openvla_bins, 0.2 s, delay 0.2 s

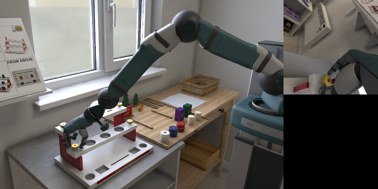R -255 193 941, -14 86 49, -98 -6 -17, 20, tips 15 23 124, 16 70 125, 7 44 71. Base. Camera 1439, 3 -94 -35

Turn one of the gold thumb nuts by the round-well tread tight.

137 120 118 128 126 128 49 128 128 128 128 128 128 128 128 129 128 128 128
